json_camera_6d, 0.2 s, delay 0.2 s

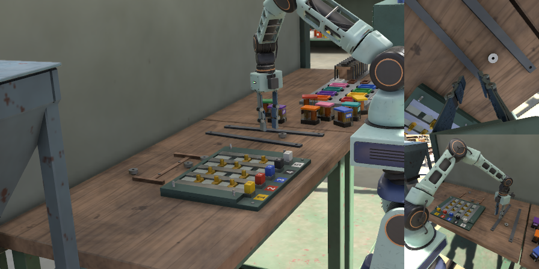R 233 -39 2142, 8 97 24, 88 -19 43, 37. Base. Camera 1539, -6 -96 -28
{"arm": {"position": [0.233, -0.039, 2.142], "rotation": [-0.465, -0.180, 0.867, 0.882, -0.186, 0.434], "gripper": 0.037}, "base": [0.000, 0.000, 0.000]}

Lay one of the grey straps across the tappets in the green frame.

{"arm": {"position": [0.251, -0.069, 2.245], "rotation": [-0.815, -0.114, 0.569, 0.576, -0.268, 0.772], "gripper": 0.037}, "base": [0.000, 0.000, 0.000]}
